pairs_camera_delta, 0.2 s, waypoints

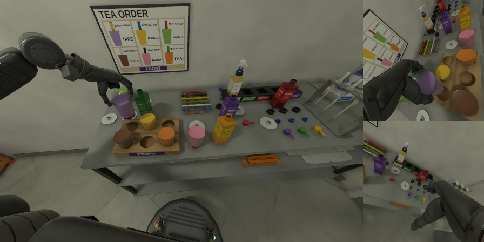R 487 -41 244, 1 65 76, 17 -75 64, 96, tips 15 -12 123, 21 106 124, 4 106 125, -13 107 122, -28 104 102. L -241 -89 476, 2 65 76, -72 54 -43, 70, tips 15 -4 124, 24 -89 125, 6 -90 125, -10 -43 56, -22 -42 51. Base. Head 10 45. Camera 532, -1 -65 -76

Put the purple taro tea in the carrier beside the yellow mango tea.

R: position x=+0 y=+0 z=+0 | L: position x=-16 y=+29 z=+39 rotation rx=-0.1 ry=-3.8 rz=-3.9 grip=-15 thumb thumb_x=+1 thumb_y=-15 thumb_z=+0 index index_x=-1 index_y=+7 index_z=+0 middle middle_x=+0 middle_y=+6 middle_z=-1 ring ring_x=+0 ring_y=+1 ring_z=+0 little little_x=+1 little_y=+0 little_z=+0 | base forward=+0 left=+0 turn_left=+0.0 | head pan=-0.1 tilt=+0.0
